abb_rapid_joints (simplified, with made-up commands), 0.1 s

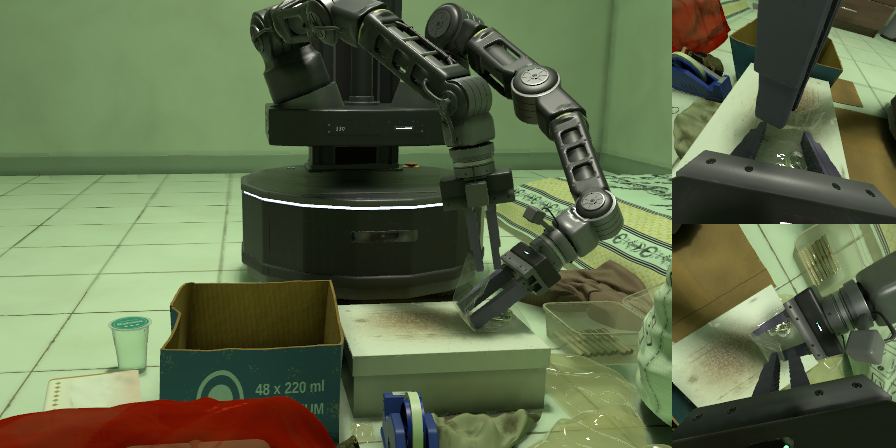R joints -16 86 8 45 -23 52 50, 624 103 207, 4 18 -98, 32 93 19, 16. L joints 31 102 39 32 -13 65 -116, 607 86 118, 0 -79 -61, -100 1 0, 59. Torso joints 42. Camera 1707 -281 511, -97 12 -21, 12 99 1
T_ROB_R: MoveAbsJ [-16.3,86.1,7.8,44.9,-22.7,51.8,50.1], v10, fine, tool0;
T_ROB_R: g_MoveTo 15.9;
T_ROB_L: MoveAbsJ [30.9,101.6,38.8,31.5,-12.6,65.0,-115.9], v10, fine, tool0;
T_ROB_L: g_MoveTo 59.4;
Set_torso [42.1];

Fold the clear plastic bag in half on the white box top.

T_ROB_R: MoveAbsJ [-14.4,82.9,8.7,47.5,-20.2,53.1,52.7], v150, fine, tool0;
T_ROB_R: g_MoveTo 51.9;
T_ROB_L: MoveAbsJ [30.8,101.8,38.6,31.5,-12.8,64.8,-115.8], v30, fine, tool0;
T_ROB_L: g_MoveTo 59.5;
